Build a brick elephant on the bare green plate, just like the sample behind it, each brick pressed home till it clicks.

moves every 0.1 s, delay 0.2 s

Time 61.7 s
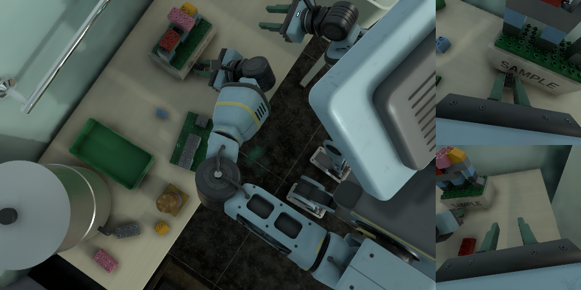C585 R529736360426559531538499592041e615753306 L482751330426561528535500594015e498690247

L500495499
L501488499
L502479499
L503473499
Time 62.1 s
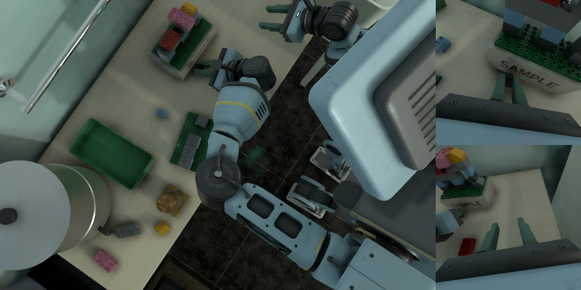C585 R529736360426559531538499592041e615753306 L483749330426561527534500594015e498689246

L501466499
L500462497e494476496
L500469484
L501482470
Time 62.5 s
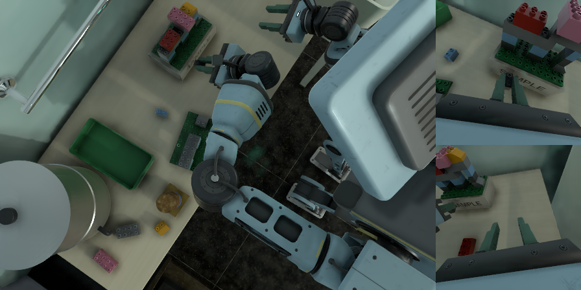C585 R529736360426559531538499592041e615753306 L483734329426561527535500594015e495681245

L500496459
L500506454
L500512453
L501514455e490503466
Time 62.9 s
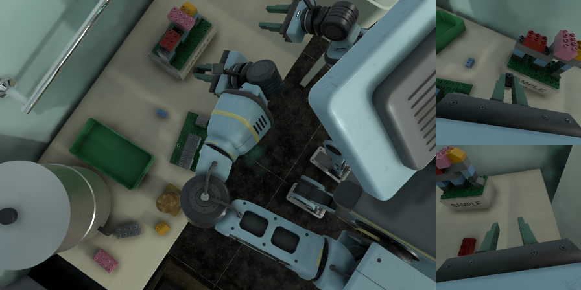C585 R529736360426559531538499592041e615753306 L484731313426561528535500594015e489678232

L501515459e493503470
L500514465e495504473
L500513473
L500512480
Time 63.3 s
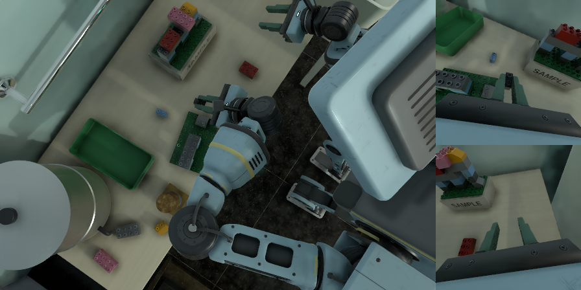C585 R529736360426559531538499592041e615753306 L484736297426561528535500594015e486680218

L500509487
L500506493
L500504497
hold
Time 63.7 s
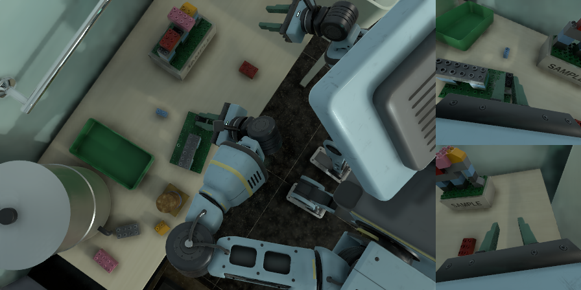C585 R529736360426559531538499592041e615753306 L484740289426561527535500594015e485682213

hold
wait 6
L499503501500499500500
L499506501
L500506500
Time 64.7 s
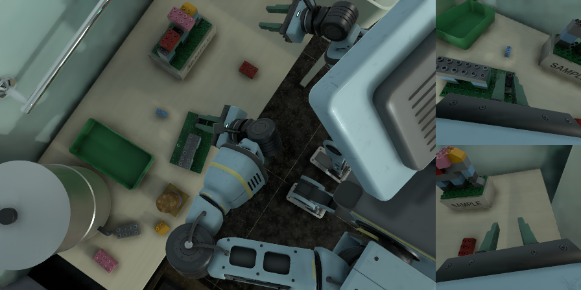C585 R529736360426559531538499592041e615753306 L484741289426561527534500594015e485682213

L500504499500500499500
L500504500
L500505500
L500506500499500499500
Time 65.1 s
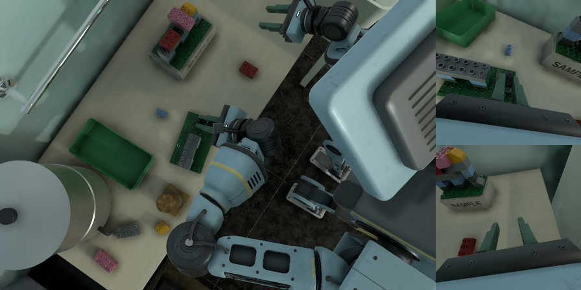C585 R529736360426559531538499592041e615753306 L484743289426562527534500594015e485684213

L500506500
hold
hold
L500503500499500499500
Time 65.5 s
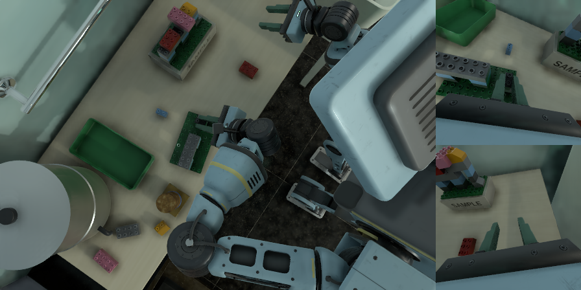C585 R529736360426559531538499592041e615753306 L484744289426561526533500594015e486684213

L500501500500500500510
L500501501500500500509
hold
L500500500
L500499499
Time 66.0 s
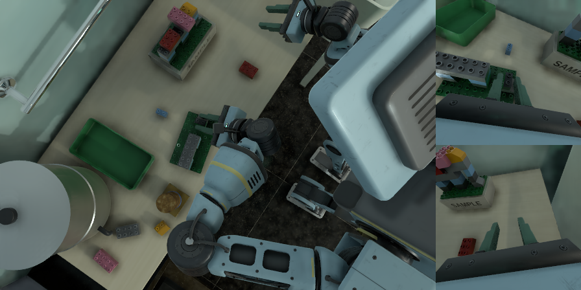C585 R529736360426559531538499592041e615753306 L484744289425561526533500594024e486685214

L500494500
L499489500e499490501
L496483501500500499500
L492479502499501498506
L480480506499502497500
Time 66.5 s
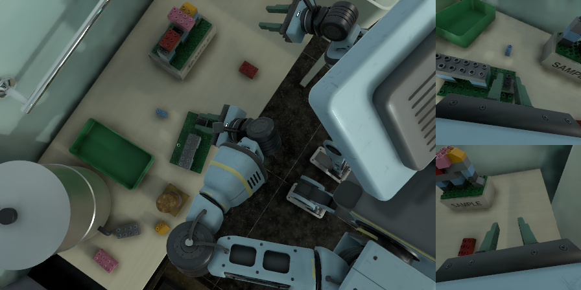C585 R529736360426559531538499592041e615753306 L484740289426562526533500594024e485681213

L469487510499502496500
L461499511498503495500e499491490
L460510512498503495500e500497496
L463515511498503496500e500502498
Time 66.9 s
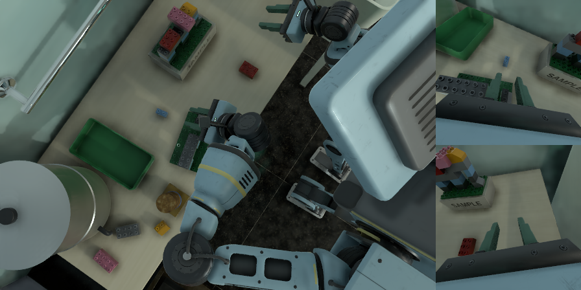C585 R529736360426559531538499592041e615753306 L472735292430567527536500593030e484676208

L469517509498503496500e500504500
L477516506499502497500e500504501
L483513505500502498500
L490510503
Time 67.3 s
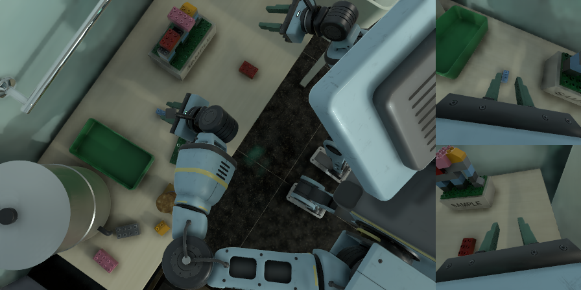C585 R529736360426559531538499592041e615753306 L459741296435571528539500592030e484677209

L494507502
L498505501499500500500
hold
hold
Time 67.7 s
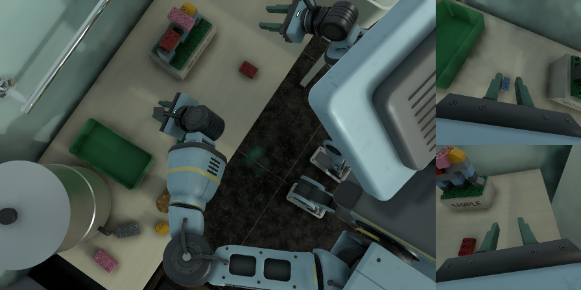C585 R529736360426559531538499592041e615753306 L455745297436572528541500591030e485679209

hold
L500500500
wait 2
L500503499501501500500
L501507499
L501510499
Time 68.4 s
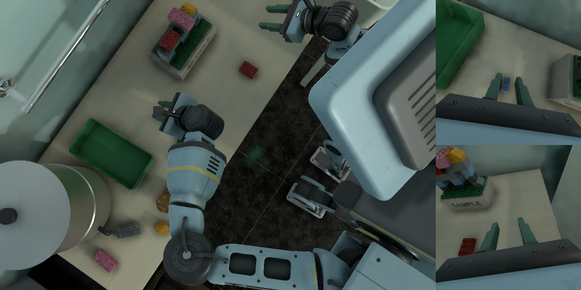C585 R529736360426559531538499592041e615753306 L455745297436572529541500591030e485679209

L500511500500501500500
L500509500
L500506500
hold
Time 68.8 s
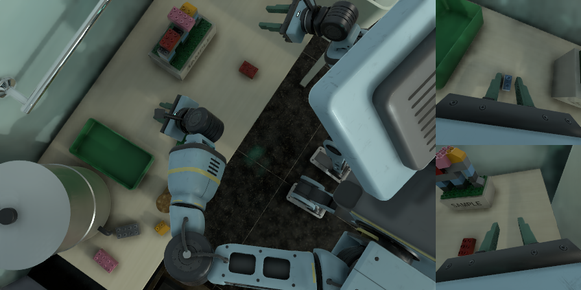C585 R529736360426559531538499592041e615753306 L455750297437572529542500591030e485682209

hold
L500500500500500500470
hold
hold
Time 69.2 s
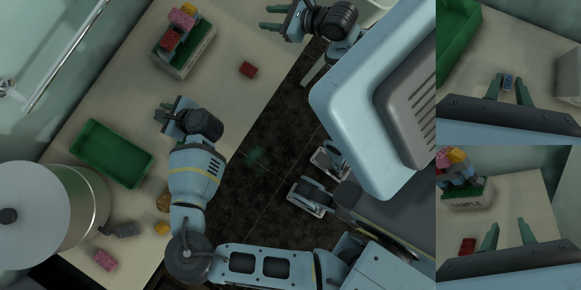C585 R529736360426559531538499592041e615753306 L455750297437572529542500591020e485682209

hold
L500499500
L500495500
L500489500
L501481500
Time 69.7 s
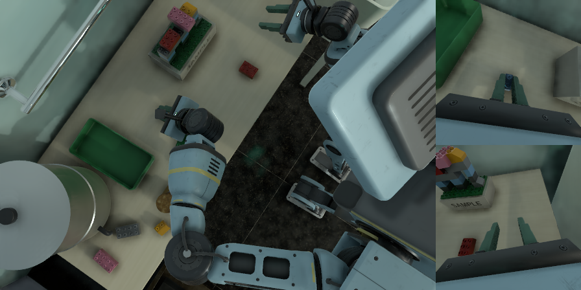C585 R529736360426559531538499592041e615753306 L455750297437572529542500591015e485682209

L504476499e499486498
L514476495500498500500e499485497
L527478492500497500500e499487496
L536482490500497500500e500492499
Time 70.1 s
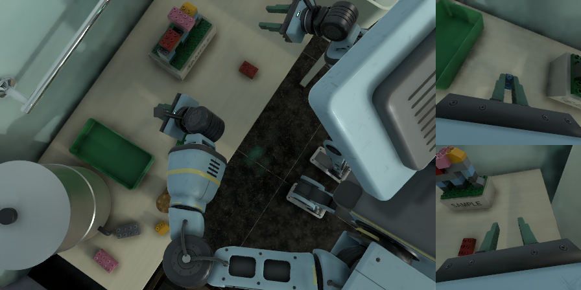C585 R529736360426559531538499592041e615753306 L456742297437572529542500591015e484676207

L539485489500497500500e500494501
L537491489500496500500e500497504
L534497490e501501508
L527502493500498499500e501504507
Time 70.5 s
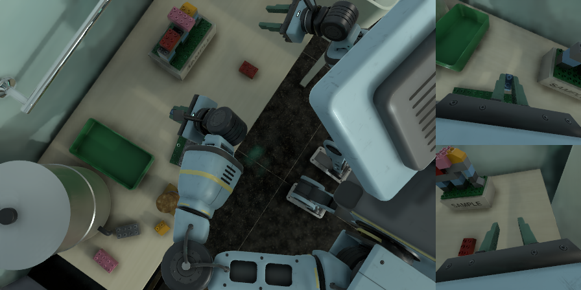C585 R529736360426559531538499592041e615753306 L472734292435571527538500593015e484674207

L520507495500498499500e501505508
L512507497
L506506498499499500500
L503503499
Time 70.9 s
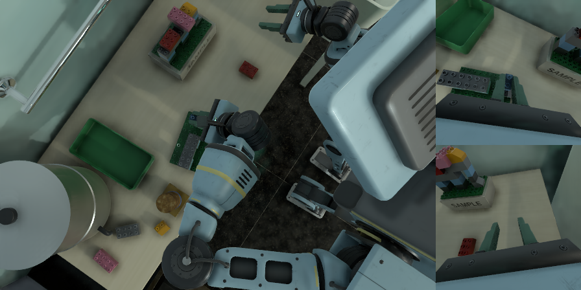C585 R529736360426559531538499592041e615753306 L483736289435572524534499594015e484675210

L501502500500500500500
hold
hold
hold
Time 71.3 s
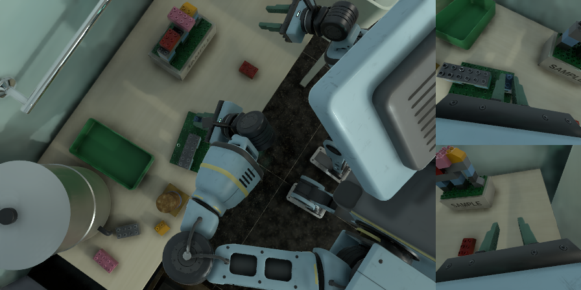C585 R529736360426559531538499592041e615753306 L483737289435572524534500594015e484676210

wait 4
L501502500
L501504500
L501504500
L500504500
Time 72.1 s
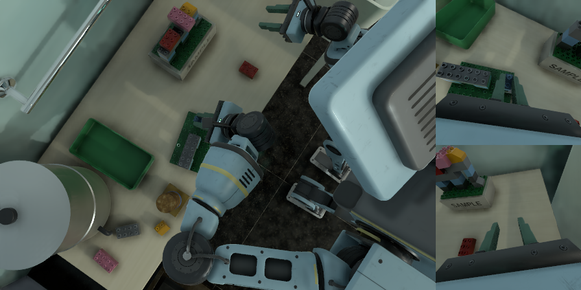C585 R529736360426559531538499592041e615753306 L484737289435572524534500594014e484676210

L500504500499500500500
L500505499
L500507499
L500509499500500498500
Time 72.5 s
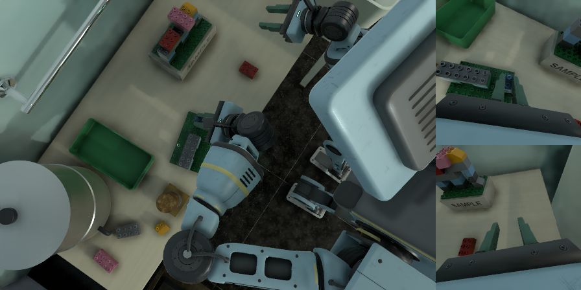C585 R529736360426559531538499592041e615753306 L484738289434571523534500594014e485677211

hold
hold
L500510499
hold
hold
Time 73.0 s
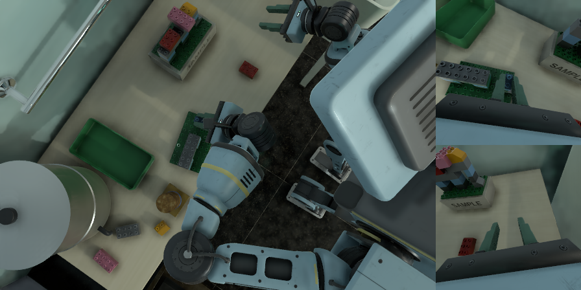C585 R529736360426559531538499592041e615753306 L484738289434571524534500594014e485677211

L499500500
L499496500499500500500
L499495500500499500500
L500496500
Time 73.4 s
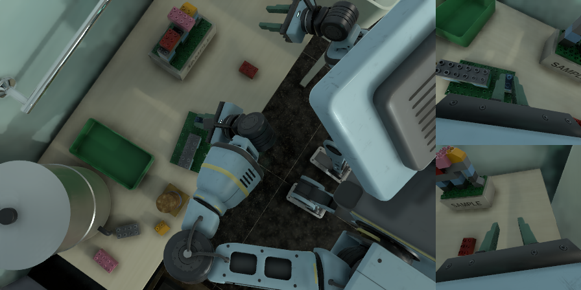C585 R529736360426559531538499592041e615753306 L484739289435572524534500594014e485677211

L500499500
L500502500
L500504500
L500505499
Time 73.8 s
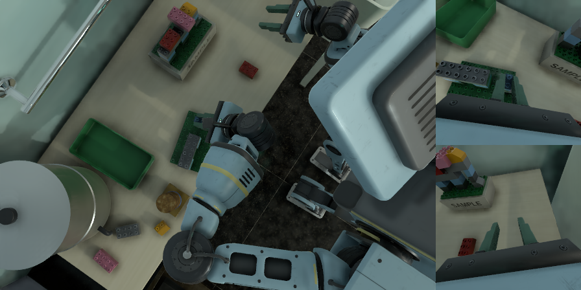C585 R529736360426559531538499592041e615753306 L484738289435572523533500594014e485677211

L501505499
L500505499499500499500
hold
hold
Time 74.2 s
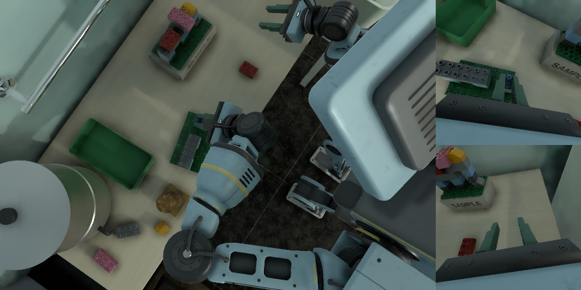C585 R529736360426559531538499592041e615753306 L484739289434572523533500594014e485678211

L500503500499500499500
L500501500500500500510
hold
hold
hold
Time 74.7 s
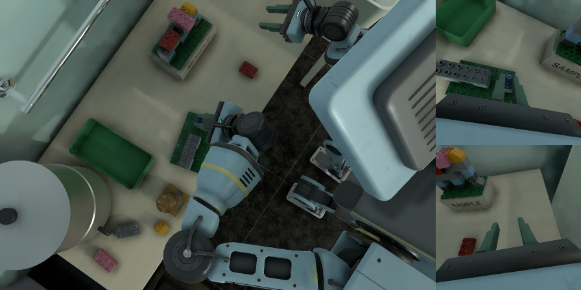C585 R529736360426559531538499592041e615753306 L484739289434572523533500594024e485678211

L500499500
L500494500
L500487499e500490500
L498481496500499500500
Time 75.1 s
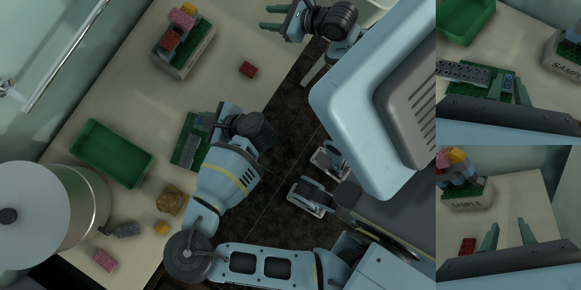C585 R529736360426559531538499592041e615753306 L484738289434572523533500594024e485678211

L494476491500498500530
L487474481499497499500
L481472473499496499500
L478471467500495499500e502481461
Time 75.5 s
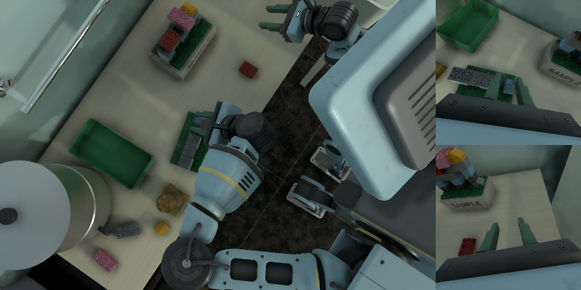C585 R529736360426559531538499592041e615753306 L481729285434572521531500595046e484672205

L477471465500495499500
L476471464500495499500
L475473463499494499500
L474475461499494500500e512490460
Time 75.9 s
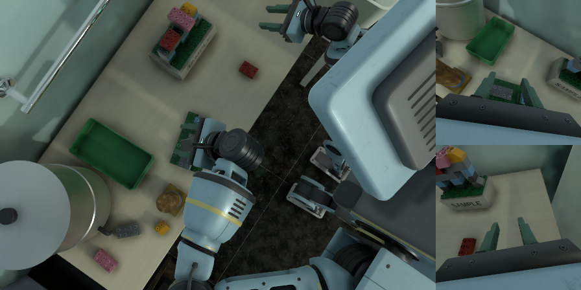C585 R529736360426559531538499592041e615753306 L471716270434573516524500597054e486665187

L473477460500494500500
L472484459500494499500
L471493458500493499500
L471503457499493499500
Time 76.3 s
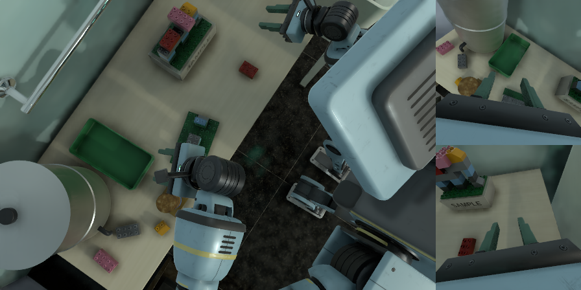C585 R529736360426559531538499592041e615753306 L460707253434574510515500599054e492663170

L471511457499494499500e517508468
L472518459500494499500e516508473
L473522461500494499500e515509477
L476528463500494499500
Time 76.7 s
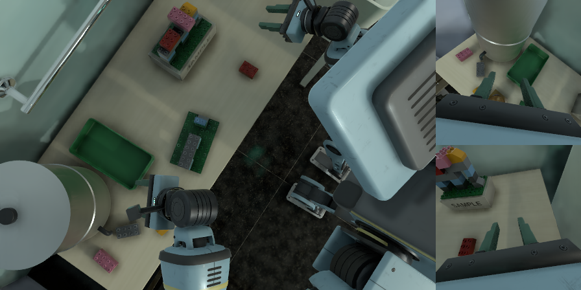C585 R529736360425559531538499592041e615753306 L447711234434575504506500600054e499667157

L477531466500495500500
L480537470500495500500
L483541475500496499500
L488540482500497499500
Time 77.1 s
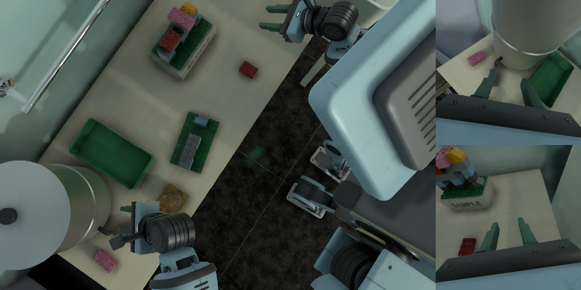C585 R529736360426559531538499592041e615753306 L438724219435576498498500600054e504672150

L492537488
L495530493
L497523496500499500500
L499515498
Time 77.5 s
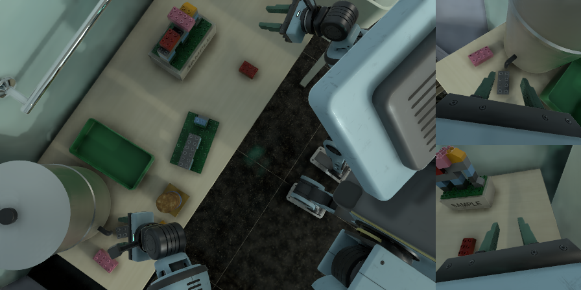C585 R529736360426559531538499592041e615753306 L434740213436577496495500600054e504675150

L499510499
L500505499
L500502500e499497501
L500501500
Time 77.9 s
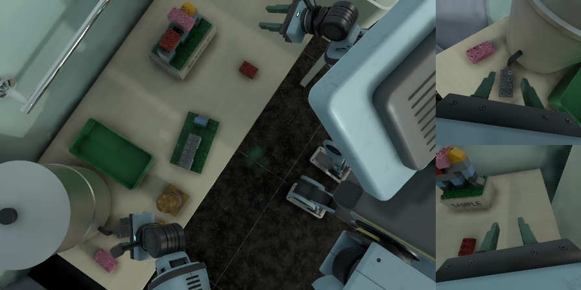C585 R529736360426559531538499592041e615753306 L433745212436577496494500600054e503676151

hold
hold
hold
hold
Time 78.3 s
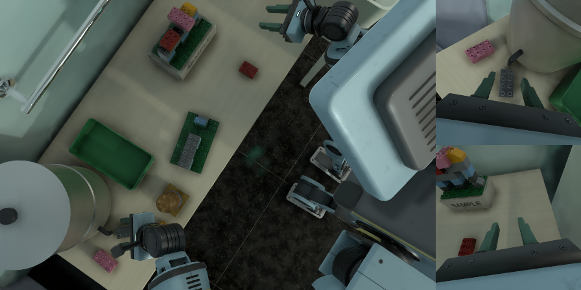C585 R529736360426559531538499592041e615753306 L433745212436577496494500600054e503675151

L500503500
L499507499500500501500
L499511499
L500512500
L500510500
L500506500
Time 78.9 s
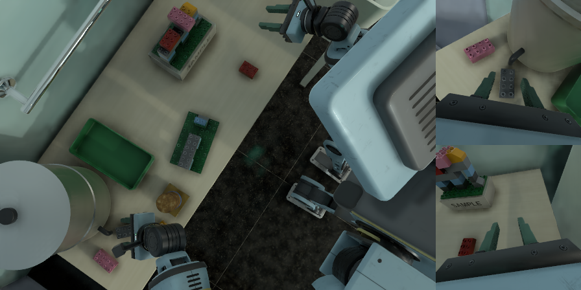C585 R529736360426559531538499592041e615753306 L433749212435576496494500600054e502676152

L500503500
hold
hold
L500500500500500500460
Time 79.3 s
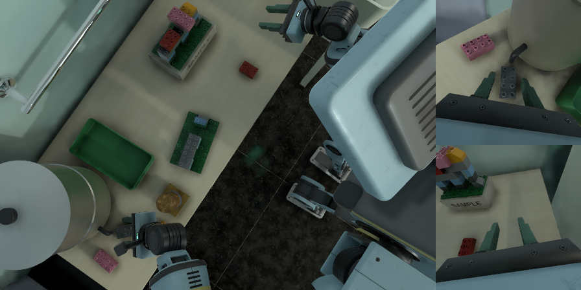C585 R529736360426559531538499592041e615753306 L433751212435576496494500600054e502677153

L500500500500500500460
L500500500500500500460
L500500500500500500461
hold
hold
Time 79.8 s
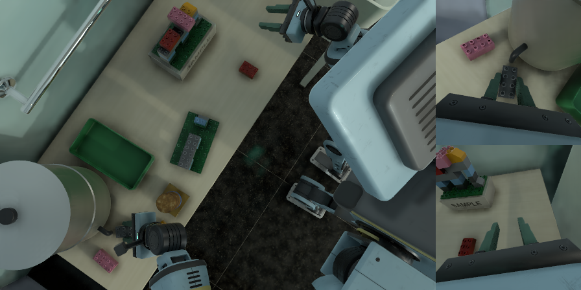C585 R529736360426559531538499592041e615753306 L433751212435576496494500600031e502677153

L500499500
L501494499
L501487498
L502478498
L502470498500501500500
